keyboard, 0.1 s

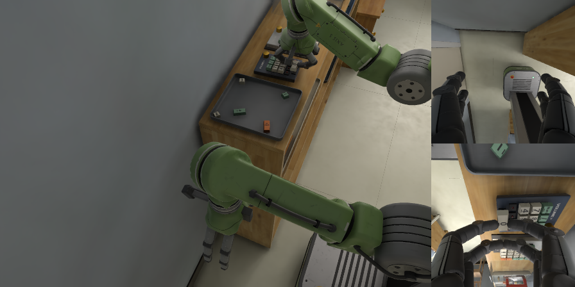R 180 699 770, 11 95 29, -92 -2 40, 12, tips 18 -14 131, 18 14 131, -18 6 129, -18 -7 129. L -32 686 248, 0 100 0, 43 0 90, 126, tips 18 74 147, 18 -74 147, -18 -74 147, -18 74 147. Base. Camera 749, -8 82 56, 100 9 0

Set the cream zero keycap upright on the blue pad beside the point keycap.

R> f4 x12
